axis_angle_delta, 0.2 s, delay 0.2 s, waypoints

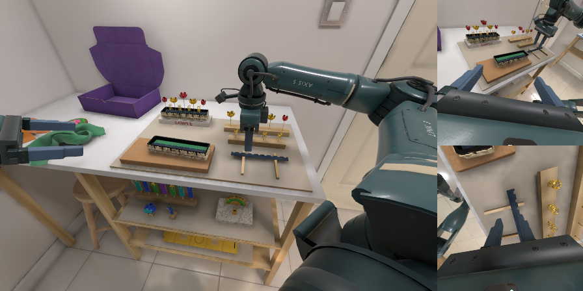R 394 -368 876, -4 -3 -100, 69 -72 -1, 32. L 539 28 972, 7 -92 -38, -100 -7 0, 110. Base. Head -35 37. Camera 101 -50 1185, 65 -46 -60, -58 -82 0

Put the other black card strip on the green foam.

right position: -3.4 -4.5 -0.6; rotation: 0.44 -0.53 0.72 1.4
left position: 0.0 0.0 0.0; rotation: 0.81 -0.47 0.34 0.1
base: 0.0 0.0 0.0
